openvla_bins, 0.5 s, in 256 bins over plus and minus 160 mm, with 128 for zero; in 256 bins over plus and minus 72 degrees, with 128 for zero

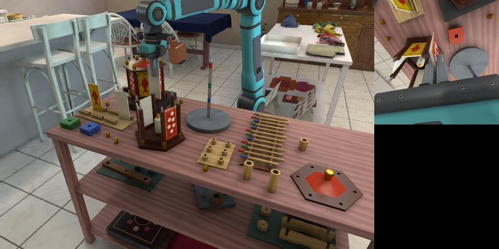R -128 -205 1020, 0 86 52, 55 -43 72, 3. Camera 1336, 0 -86 -51

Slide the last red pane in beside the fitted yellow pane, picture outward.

149 169 134 128 103 113 0
